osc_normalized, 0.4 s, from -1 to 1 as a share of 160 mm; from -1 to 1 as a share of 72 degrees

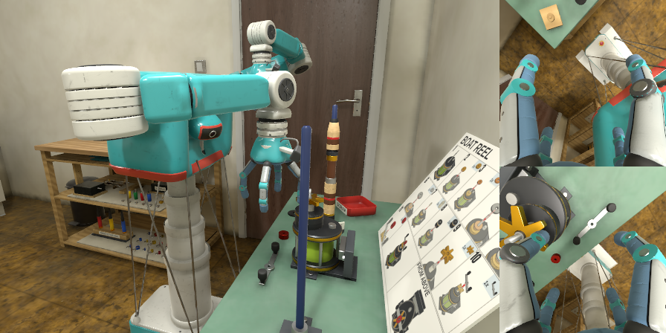R 409 -289 148, 0 -1 -100, -100 -2 0, 103, tips 0 -60 123, 57 0 123, 0 57 123, -57 0 123. L 275 83 307, 0 0 -100, 0 -100 0, 126, tips 0 73 123, 73 0 123, 0 -73 123, -73 0 123. Base. Camera 560 -841 372, -33 91 -27, 94 33 -2

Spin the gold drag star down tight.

[0.181, 0.201, -0.005, 0.000, 0.000, 0.000, -0.59, 0.000, 0.011, 0.004, 0.000, 0.000, 0.000, 0.000, 0.000, 0.000, 0.000, 0.000, 0.000, 0.000, 0.000, 0.000, 0.000, 0.000, 0.000, -1.00, 0.000, 0.000, 0.000, 0.000, 0.000, 0.000, 0.000, 0.000, 0.000, 0.000, 0.000, 0.000, 0.000, 0.000, 0.000]
